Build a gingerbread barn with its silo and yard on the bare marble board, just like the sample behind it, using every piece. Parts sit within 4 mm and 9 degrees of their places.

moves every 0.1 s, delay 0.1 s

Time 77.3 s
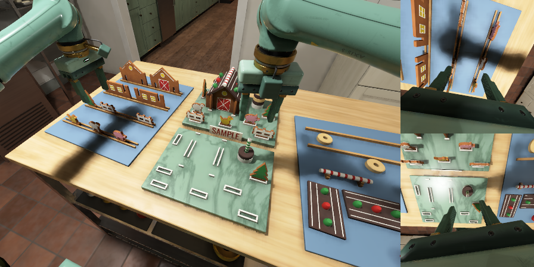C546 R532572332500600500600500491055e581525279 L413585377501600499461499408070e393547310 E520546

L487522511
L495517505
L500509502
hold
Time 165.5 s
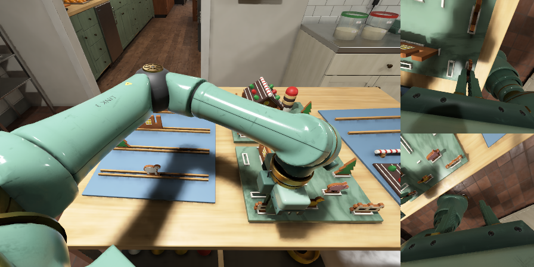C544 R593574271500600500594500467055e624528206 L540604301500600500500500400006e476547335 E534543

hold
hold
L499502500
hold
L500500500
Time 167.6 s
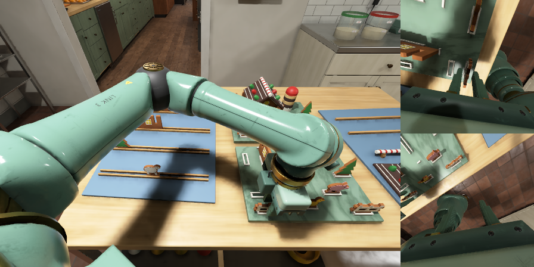C544 R593574271500600500594500467055e624528206 L540602301500600501500501400023e476546335 E534543

L490470507
L480469515
L470471523500501500500
L462474529
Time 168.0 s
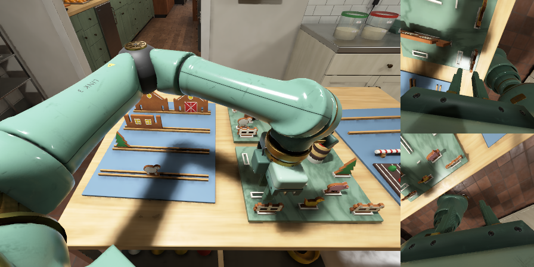C544 R593574271500600500594500467055e623528206 L532588307501600501499501400023e466535338 E534543

L457478532500501501540e450491507
L456483533500501501540e447497504
L455486534500501501538e447498500
L455488534e449498496
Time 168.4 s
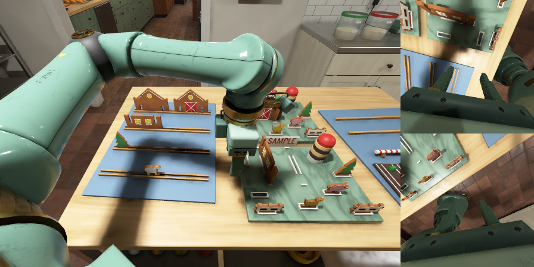C544 R593574271500600500594500467055e624528206 L516581319501600501498501400063e449533340 E534543

L454490534e449501493
L454492534500501501500
L454494535
L454495535
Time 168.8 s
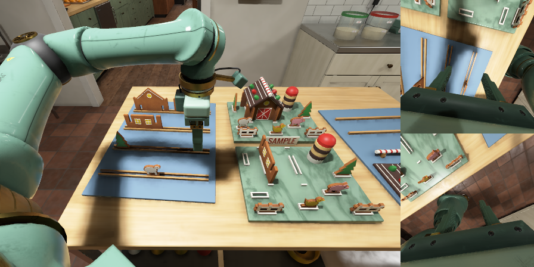C544 R593574271500600500594500467055e624528206 L496577334501600500496500400070e427533337 E534543

L453497535500500501500
L453499535500501501500
L453501536
L453504536500501501500
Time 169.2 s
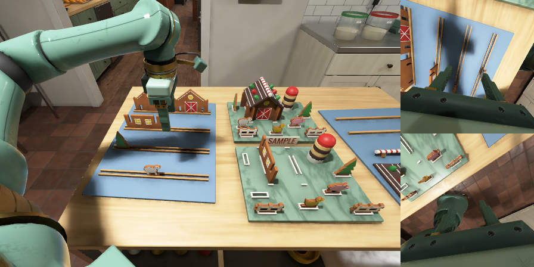C544 R593574271500600500594500467055e624528206 L476576349501600500495500400070e409535330 E534543

L454506535
L455510533
L460514530501501501500
L467519525
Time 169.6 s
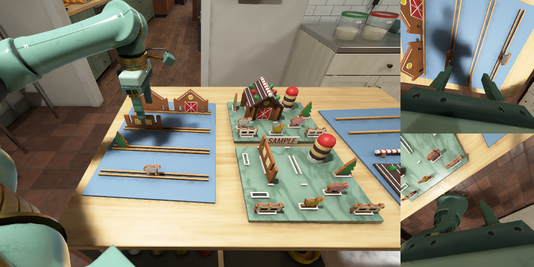C544 R593574271500600500594500467055e624528206 L457579364501600500494500400070e400538324 E534543

L476521517
L486518509
L494513504
L498507501
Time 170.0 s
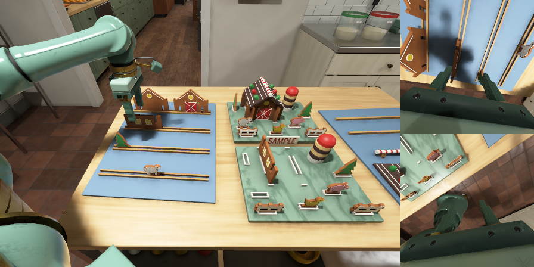C544 R593574271500600500594500467055e624528206 L448587370500600500494500400070e396540321 E534543

hold
hold
L500502508500500500460
L501505517
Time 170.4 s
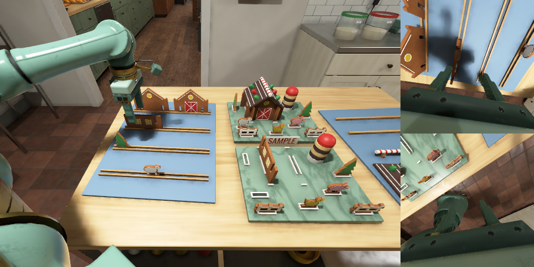C544 R593574271500600500594500467055e624528206 L448588371500600500494500400070e396540321 E534543

L501510520
L501515517
L500519511501500500500
L500521504
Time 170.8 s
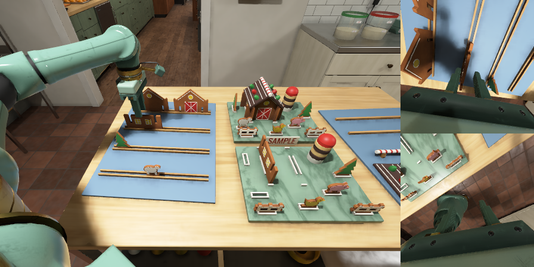C544 R593574271500600500594500467055e624528206 L449595379500600500494500400030e401542325 E534543

L500519500
L500514499
L499508500
hold
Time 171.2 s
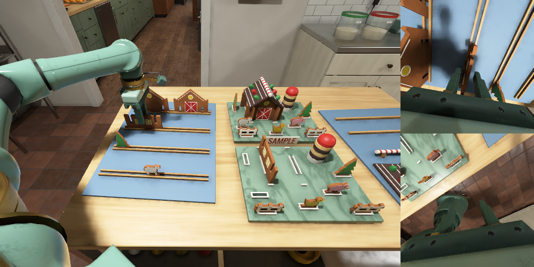C544 R593574271500600500594500467055e624528206 L449601379500600500494500400030e401544325 E534543

hold
L500499499500500499477
hold
hold
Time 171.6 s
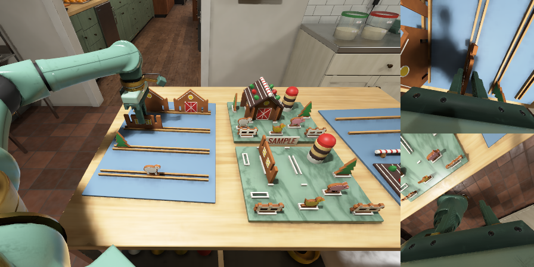C544 R593574271500600500594500467055e624528206 L449601379501600500494500400008e401544325 E534543

L500499500500500500497
hold
hold
L500500499500500500506
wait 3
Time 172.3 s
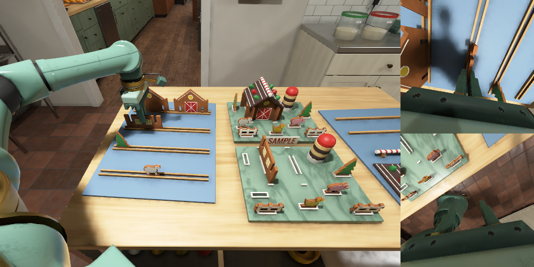C544 R593574271500600500594500467055e624528206 L449601379501600500494500400006e401544325 E534543

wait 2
L500490500
L502481499500501500500
L512473495500504500500
L525469491500508500500
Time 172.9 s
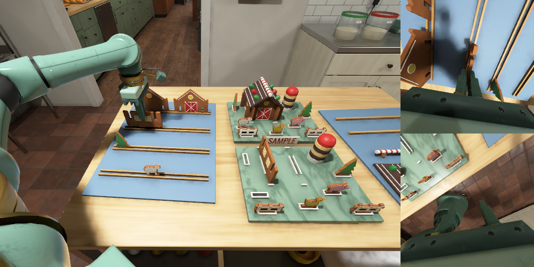C544 R593574271500600500594500467055e624528206 L450596379501600500492500400006e401543325 E534543

L539469486500514501500
L548473482500517501500
L553477481500519500500e529491517
L556481480499520500500e533490517
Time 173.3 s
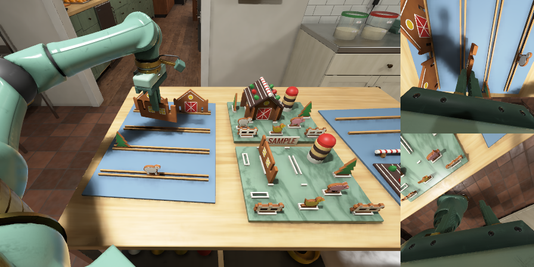C544 R593574271500600500594500467055e624528206 L467584373500600501471501404006e408541329 E534543

L557484479499520500500
L557486479500520499500
L557489479500521499500
L557491478500521500500
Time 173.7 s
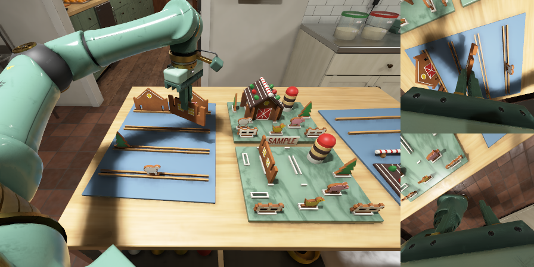C544 R593574271500600500594500467055e624528206 L492577364500600500443500418006e424537337 E534543

L558492478500521500500
L558494479500521499500
L558497479500521499500
L557499479500520499500
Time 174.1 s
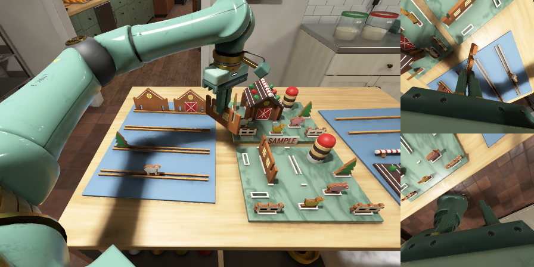C544 R593574271500600500594500467055e624528206 L518574354500600500420500440006e446535340 E534543

L558501478500521499500
L558504479500521499500
L557508479501520499500
L556512480501520499500
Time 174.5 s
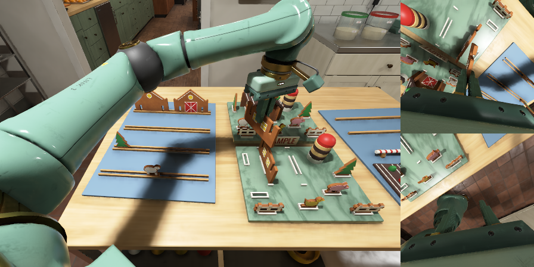C544 R593574271500600500594500467055e624528206 L543576345500600499405499468006e470536337 E534543

L554519481501519499500
L549525482501517499500
L536530487501513499500
L524531492500509499500
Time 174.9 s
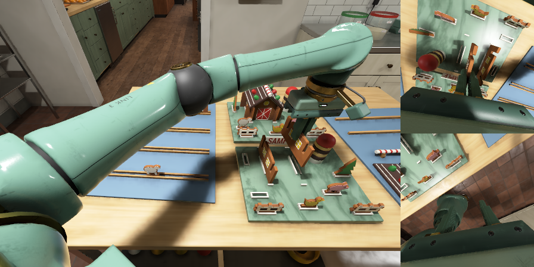C544 R593574271500600500594500467055e623528206 L565585337499600499400499494006e493542326 E534543

L512526497500505499500
L504519500
L499510501501500499500
L499503500
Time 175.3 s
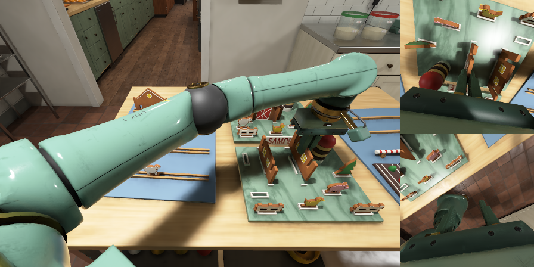C544 R593574271500600500594500467055e624528206 L570595335500600499400500501006e500548320 E534543

L499500500
hold
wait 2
L498500500
hold
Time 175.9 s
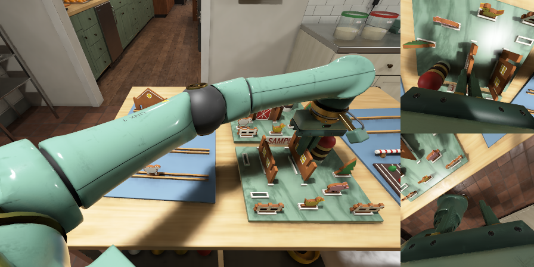C544 R593574271500600500594500467055e624528206 L570595335500600500400500501006e499549320 E534543

L499499500
hold
hold
hold
L499501499
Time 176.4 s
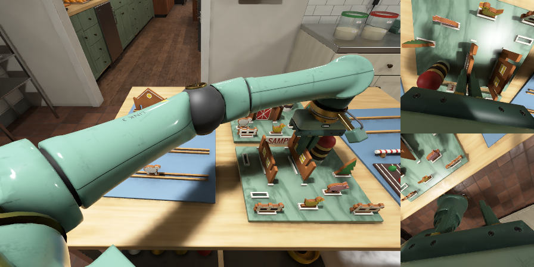C544 R593574271500600500594500467055e624528206 L570595336500600500400500501006e499549320 E534543

L498503498
L498504498500500501500
L499504499
L500503499
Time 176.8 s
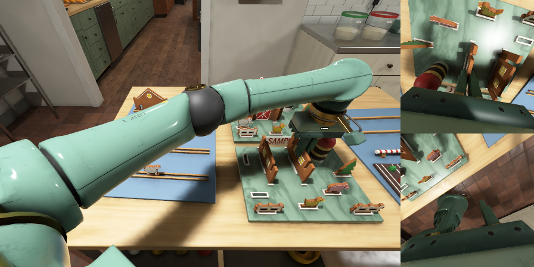C544 R593574271500600500594500467055e624528206 L569597335499600500400499501006e499550320 E534543

hold
L501501500
L502502500
L503502500
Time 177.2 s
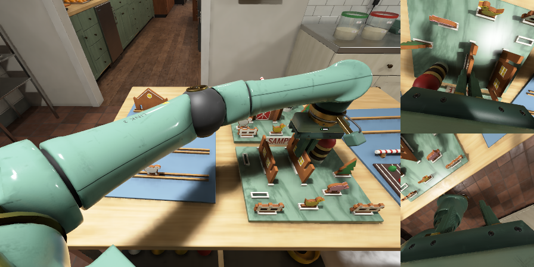C544 R593574271500600500594500467055e624528206 L570597335499600499400499501006e500550320 E534543

L501504500
L499506500
L498504499
L498503499
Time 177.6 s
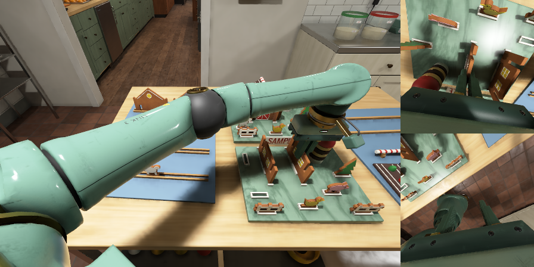C544 R593574271500600500594500467055e624528206 L569599335499600500400499501006e500551320 E534543

hold
L500502500
hold
hold
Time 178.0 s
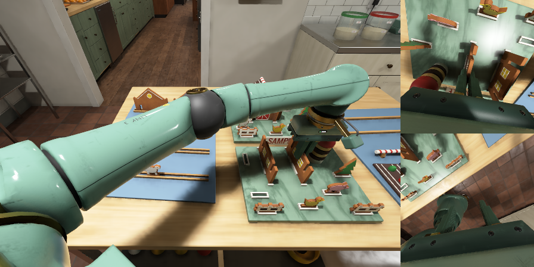C544 R593574271500600500594500467055e624528206 L569599335499600499400499500006e499551320 E534543

L500500500500500500500
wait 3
L500500500500500500517
hold
L499499499
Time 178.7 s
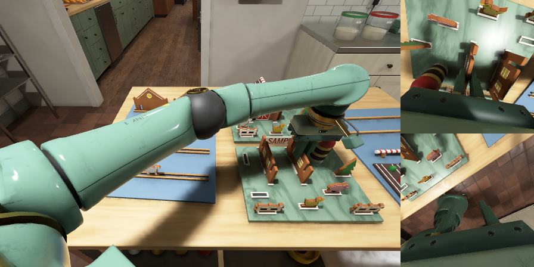C544 R593574271500600500594500467055e624528206 L570599335499600499400499501023e500551320 E534543

L499492499
L499484500
L496474502501498500500
L492467506501496500500
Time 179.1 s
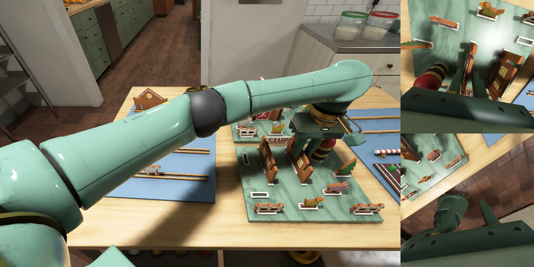C544 R593574271500600500594500467055e624528206 L569596335499600499400499501023e500549320 E534543

L481464514500490500500
L468464524499483500500
L459469530500479500500
L455474533500476500540
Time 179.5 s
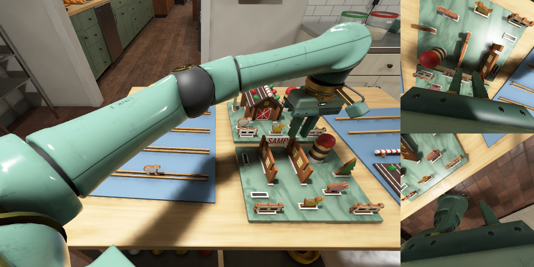C544 R593574271500600500594500467055e623528206 L561581341500600500401500486023e492542327 E534543

L453478535499474500540
L452482536499474501535
L450485537500473501500
L450487536500473501500
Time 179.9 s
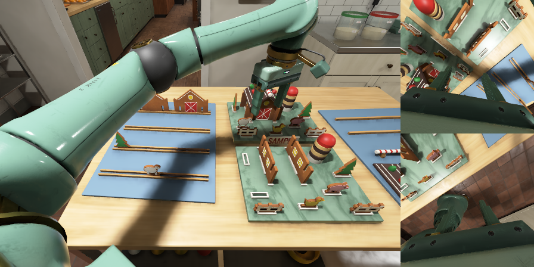C544 R593574271500600500594500467055e624528206 L542571356500600500413500450070e475535335 E534543

L450489537500473500500
L450492537500473500500
L450495537500473500500
L451498537500474501500
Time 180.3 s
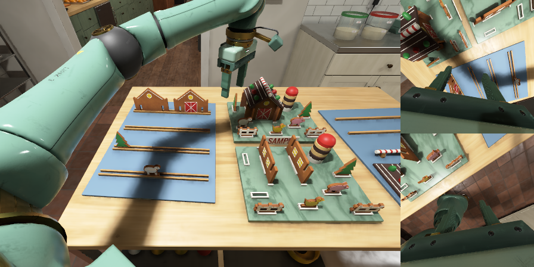C544 R593574271500600500594500467055e624528206 L520567373500600500440500420070e458531339 E534543

L451502537501474501500
L452507535501474500500
L459514530501478500500
L468519523500483501500
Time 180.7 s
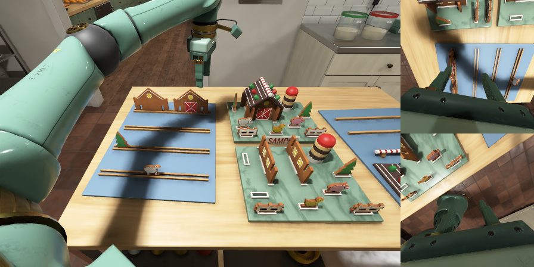C544 R593574271500600500594500467055e624528206 L499568388500600500476500403070e448530340 E534543

L481520514500490501500
L492517506501496500500
L497510502
hold
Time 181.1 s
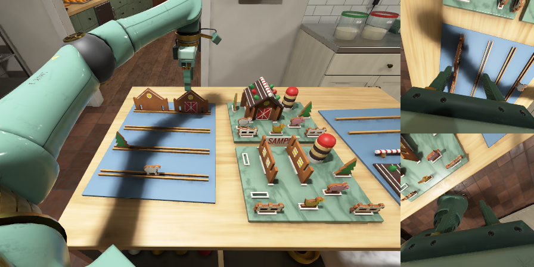C544 R593574271500600500594500467055e624528206 L490576396500600500493500400070e445534340 E534543

hold
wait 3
L500499499
L501499498
hold
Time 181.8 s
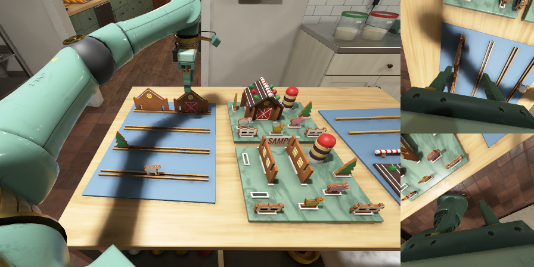C544 R593574271500600500594500467055e624528206 L490577396500600500493500400070e445535340 E534543

hold
L500502509500500500460
L501505518
L502512519
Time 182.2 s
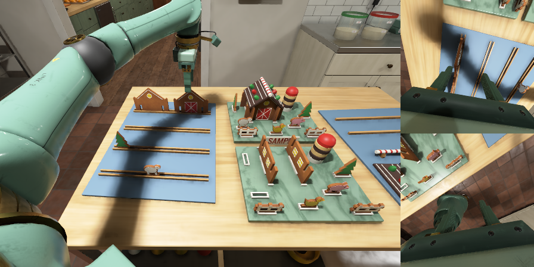C544 R593574271500600500594500467055e624528206 L490577397500600500493500400052e447535340 E534543

L501517516501500499500
L500521509
L500522503
L500520501
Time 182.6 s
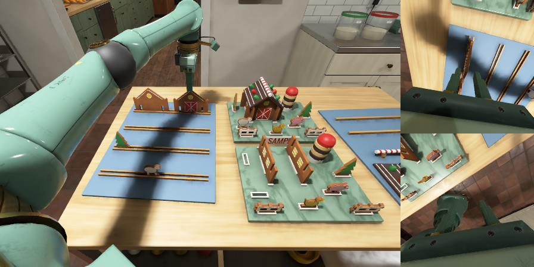C544 R593574271500600500594500467055e624528206 L490584403501600500493500400030e456538340 E534543

L499516500
L500509499
L500502500
hold
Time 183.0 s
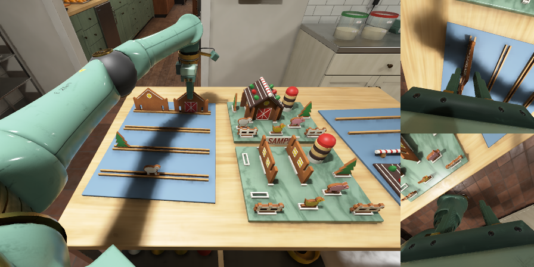C544 R593574271500600500594500467055e624528206 L490591404501600500493500400030e455541340 E534543

L500499500500500500477
hold
hold
L499499499500500500497
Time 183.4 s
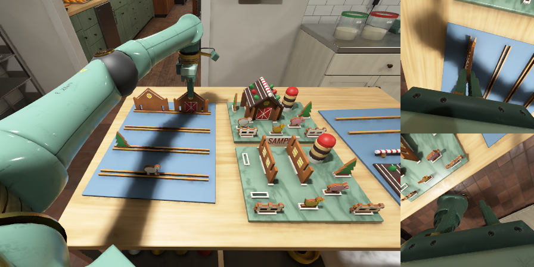C544 R593574271500600500594500467055e624528206 L491591404501600500493500400006e456541340 E534543

hold
hold
L500499499500500500506
hold
hold
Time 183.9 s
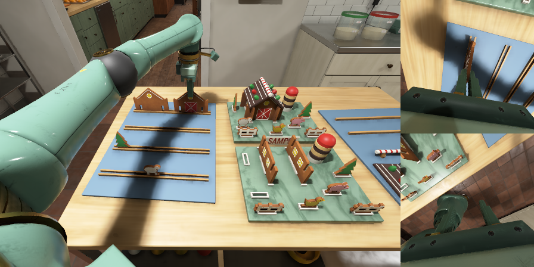C544 R593574271500600500594500467055e624528206 L490591404501600500493500400006e455541340 E534543

hold
L500499500
hold
hold
hold
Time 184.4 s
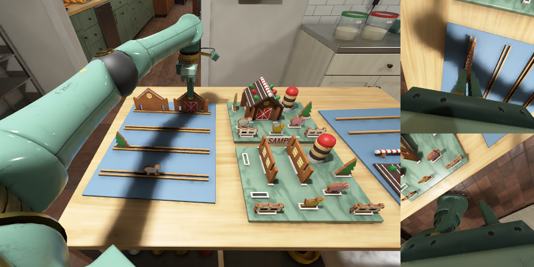C544 R593574271500600500594500467055e624528206 L491591404501600500493500400006e456541340 E534543

L500490499
L501480497
L508471490
L516466480
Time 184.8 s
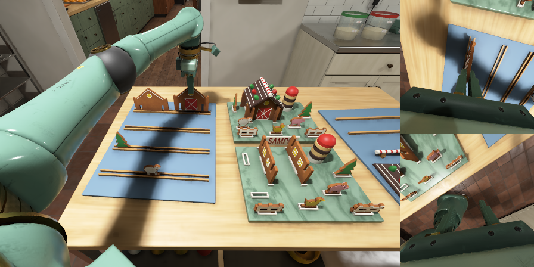C544 R593574271500600500594500467055e624528206 L491586403501600500493500400006e455539340 E534543

L526465469500499500500e490482500
L532468461
L536473456499499500500
L537477455
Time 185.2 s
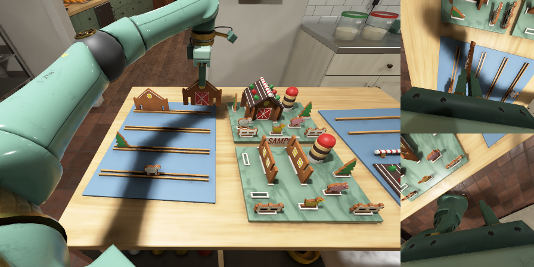C544 R593574271500600500594500467055e624528206 L503572389501600502494502400006e451533340 E534543

L538481454498499500500
L539483453499499500500
L539485452499499500500
L540487452499499500500
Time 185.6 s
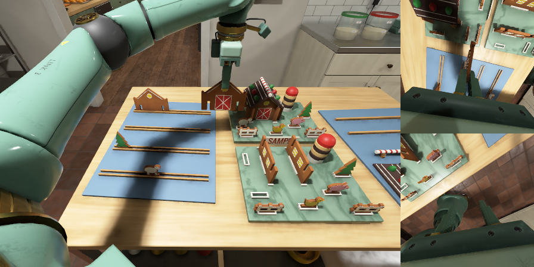C544 R593574271500600500594500467055e624528206 L522563367500600501496501400006e457525338 E534543

L540490452499499500500
L540493452500499500500
L540495453500499499500
L540498452499499499500
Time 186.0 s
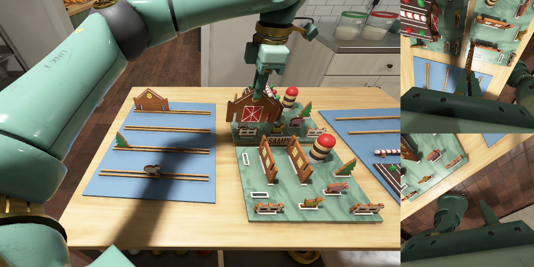C544 R593574271500600500594500467055e624528206 L537560349500600501497501400006e466520336 E534543

L539503452499499500500
L537508455500499500500
L530515464
L522520473
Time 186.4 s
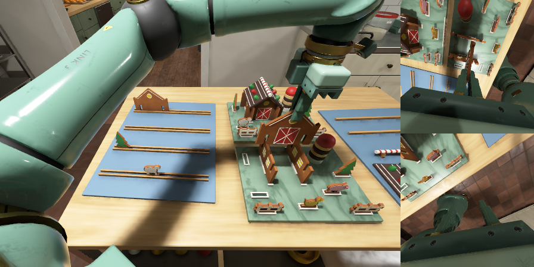C544 R593574271500600500594500467055e623528206 L555564328499600501499501400006e483519329 E534543

L512520485
L505516494
L501508498
hold
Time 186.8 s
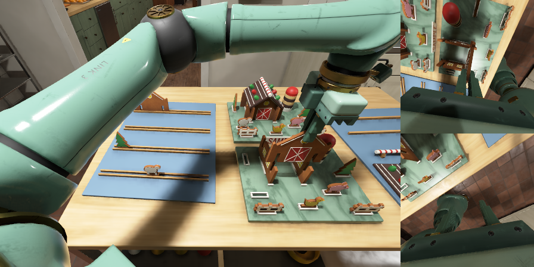C544 R593574271500600500594500467055e624528206 L558570324500600500499500400006e487522328 E534543

hold
hold
L499502500
L499504499499499500500
L500505499
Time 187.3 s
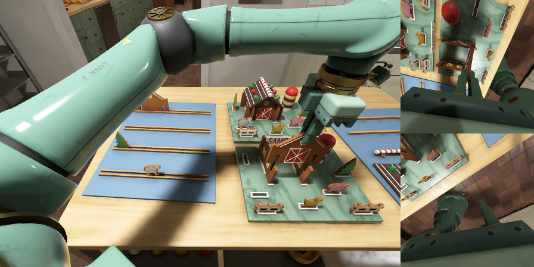C544 R593574271500600500594500467055e624528206 L558571324500600500499500400006e487523328 E534543

L500504500
L500504499
L499505499
L499505499
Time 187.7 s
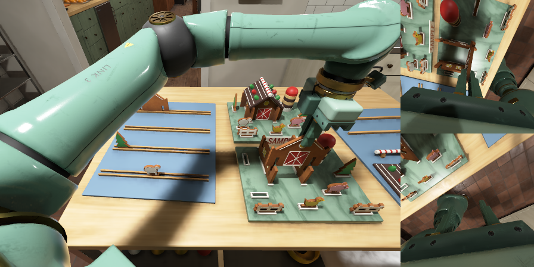C544 R593574271500600500594500467055e624528206 L558573324500600499500499400006e487524328 E534543

L499505500
L500505500
L500504500
L500504499
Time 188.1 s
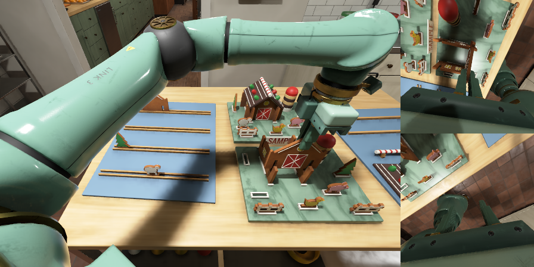C544 R593574271500600500594500467055e624528206 L558576324500600499500499400006e487526329 E534543

L499505499
L499505499
L499504500
L500504500
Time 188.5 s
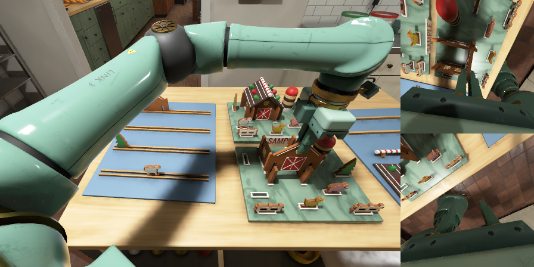C544 R593574271500600500594500467055e624528206 L558579324500600499500499400006e486528329 E534543

L500505499
L500505499
L499504500
L499504500
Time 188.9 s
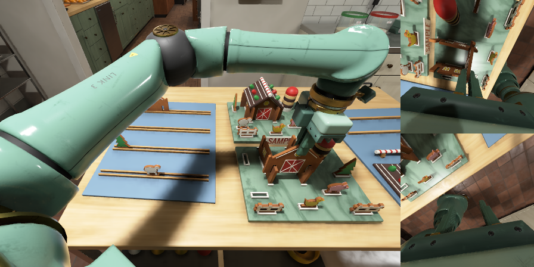C544 R593574271500600500594500467055e624528206 L558581324500600499500499400006e487529329 E534543

L499505499
L500505499
L500504499
L499504499
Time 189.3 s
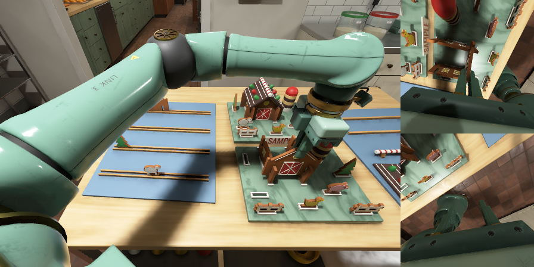C544 R593574271500600500594500467055e624528206 L558583324500600499500499400006e486530329 E534543

L499505500
L500505500
L500504499
L499504499
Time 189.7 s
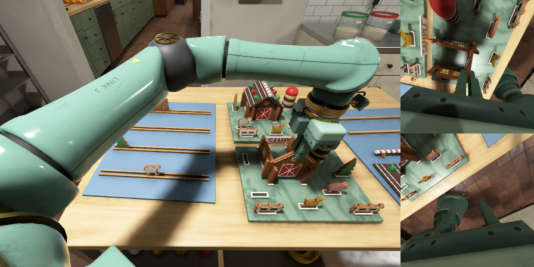C544 R593574271500600500594500467055e624528206 L559585324500600499500499400006e487532330 E534543

L499505499
L499505500
L500505500
L500504499
